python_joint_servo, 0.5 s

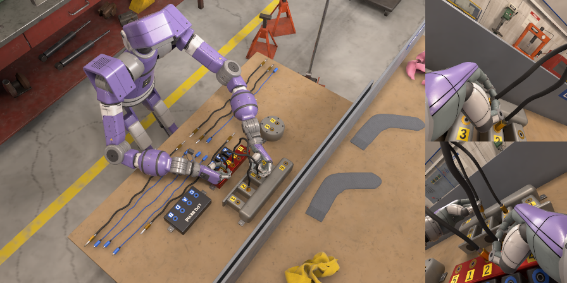R joints 44 30 -26 94 56 -30 55, 595 -77 66, 24 89 -39, 96 -26 -2, 0, tips 18 38 105, 19 56 107, 6 44 63, -10 43 56. L joints 87 15 -71 55 56 -12 82, 729 -55 113, 24 -89 -39, -97 -26 0, 0, tips 18 -37 105, 19 -55 107, 7 -44 63, -10 -42 56. Torso joints 445. Base. Camera 1137 -776 1639, -36 41 -84, 77 64 -3
right.servo_j([0.770, 0.516, -0.454, 1.647, 0.970, -0.519, 0.963])
right.gripper.move(0.000)
right.move_thumb(0.018, 0.038, 0.105)
right.move_index(0.019, 0.056, 0.107)
right.move_middle(0.006, 0.044, 0.063)
right.move_ring(-0.010, 0.043, 0.056)
left.servo_j([1.510, 0.263, -1.236, 0.959, 0.978, -0.202, 1.427])
left.gripper.move(0.000)
left.move_thumb(0.018, -0.037, 0.105)
left.move_index(0.019, -0.055, 0.107)
left.move_middle(0.007, -0.044, 0.063)
left.move_ring(-0.010, -0.042, 0.056)
torso.move(0.445)
base.move(0.000, 0.000, 0.000)

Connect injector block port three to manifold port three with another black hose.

right.servo_j([0.769, 0.517, -0.456, 1.642, 0.971, -0.520, 0.960])
right.move_thumb(0.022, 0.064, 0.086)
right.move_index(0.025, 0.030, 0.086)
right.move_ring(-0.010, 0.042, 0.056)
left.servo_j([1.501, 0.259, -1.241, 0.938, 0.995, -0.195, 1.424])
left.move_thumb(0.022, -0.063, 0.087)
left.move_index(0.025, -0.030, 0.087)
left.move_middle(0.007, -0.044, 0.064)
left.move_ring(-0.010, -0.042, 0.057)
